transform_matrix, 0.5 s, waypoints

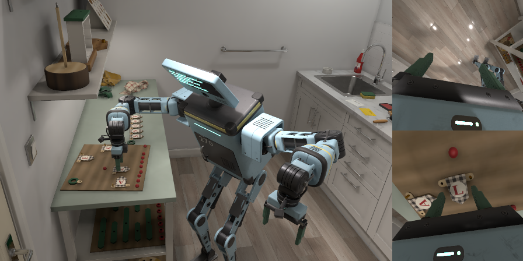R 471 -304 46, 0 -1 -100, -68 -74 1, 63. L 428 579 214, 0 0 -100, 0 -100 0, 110. Base. Camera 1192 918 977, -64 -61 -47, -71 71 4
right matrix: 0.737 -0.676 -0.004 0.471 -0.676 -0.737 -0.007 -0.304 0.002 0.008 -1.000 0.046; gripper: 0.063
left matrix: 1.000 0.001 0.001 0.428 0.001 -1.000 0.000 0.579 0.001 0.000 -1.000 0.214; gripper: 0.110
base: 0.000 0.000 0.000

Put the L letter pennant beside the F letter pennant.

right matrix: 0.738 -0.675 -0.003 0.470 -0.675 -0.738 -0.006 -0.304 0.002 0.006 -1.000 0.023
left matrix: 1.000 0.001 0.000 0.428 0.001 -1.000 0.000 0.579 0.000 0.000 -1.000 0.214
